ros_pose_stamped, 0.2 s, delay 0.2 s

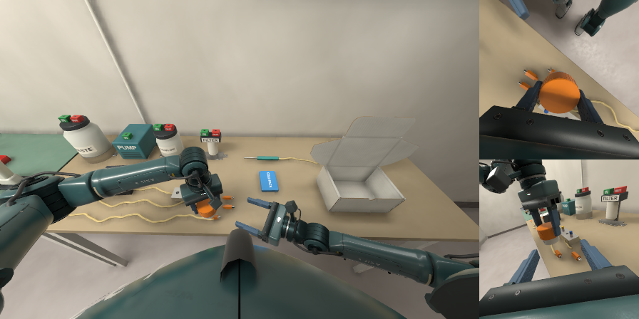R 355 -19 108, 43 89 -14, 90 -43 1, 80. L 381 109 102, 0 0 -100, -41 91 0, 64. Base. Head 0 45. Camera 111 0 588, 71 0 -70, 0 -100 0
right_pose: {position: {x: 0.3550, y: -0.0194, z: 0.1075}, orientation: {x: -0.636, y: -0.406, z: -0.557, w: 0.347}}
right_gripper: {position: 0.0802}
left_pose: {position: {x: 0.3808, y: 0.1089, z: 0.1018}, orientation: {x: -0.208, y: 0.978, z: -0.002, w: 0.001}}
left_gripper: {position: 0.0640}
base: {forward: 0.0000, left: 0.0000, turn_left: 0.000}
head: {pan: -0.001, tilt: 0.782}

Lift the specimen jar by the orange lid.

right_pose: {position: {x: 0.3553, y: -0.0194, z: 0.1072}, orientation: {x: -0.636, y: -0.407, z: -0.557, w: 0.347}}
left_pose: {position: {x: 0.3810, y: 0.0426, z: 0.1269}, orientation: {x: -0.368, y: 0.930, z: -0.005, w: 0.004}}
left_gripper: {position: 0.0553}
head: {pan: -0.003, tilt: 0.781}
